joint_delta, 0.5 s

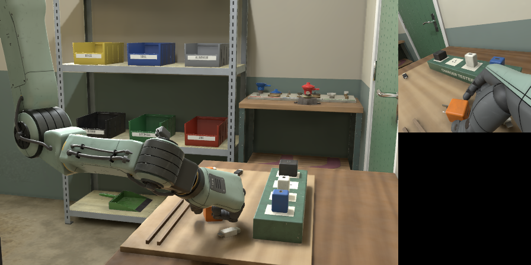R joints 30 7 88 56 -92 -27, 519 -11 843, -20 68 -71, 96 29 1, 30, tips 19 22 149, 19 90 150, 8 52 89, -13 48 79. Torso joints 684. Base. Camera 641 -974 1201, -16 97 -20, 99 16 1

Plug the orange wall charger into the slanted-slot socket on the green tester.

R500499502499501500491t500507500i500495500m500500501r500500500 B500500500
